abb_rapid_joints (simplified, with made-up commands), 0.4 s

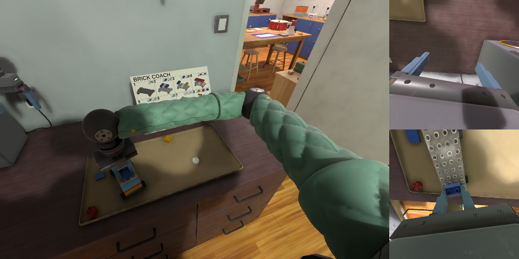R joints 78 14 -86 120 -100 97 78, 510 154 124, 0 0 -100, 45 -89 0, 30. L joints 80 66 -67 96 -93 104 -151, 775 520 262, 0 0 -100, 0 100 0, 110. Torso joints 640. Camera 146 -12 607, 73 -16 -66, -21 -98 1
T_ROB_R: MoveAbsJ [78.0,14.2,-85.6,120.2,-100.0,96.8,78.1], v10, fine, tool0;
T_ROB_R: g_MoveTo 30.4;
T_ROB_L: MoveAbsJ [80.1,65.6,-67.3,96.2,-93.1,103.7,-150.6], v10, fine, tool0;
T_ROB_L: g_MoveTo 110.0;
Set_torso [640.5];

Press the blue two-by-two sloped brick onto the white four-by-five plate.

T_ROB_R: MoveAbsJ [77.4,14.2,-86.3,119.7,-100.9,96.3,77.6], v30, fine, tool0;
T_ROB_R: g_MoveTo 0.0;
